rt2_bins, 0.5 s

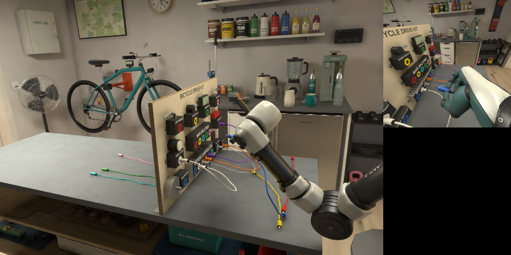R 494 -418 244, 65 -16 -75, -11 -99 12, 1, tips 18 34 106, 19 56 108, 6 45 63, -10 43 56, -22 42 51. Base. Camera 238 434 560, 42 -86 -29, -91 -42 -5

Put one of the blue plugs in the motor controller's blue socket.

0 165 97 46 148 157 136 255 128 131 127 129 125 126 128 128 128 128 128 128 128 128 128 128 128 128
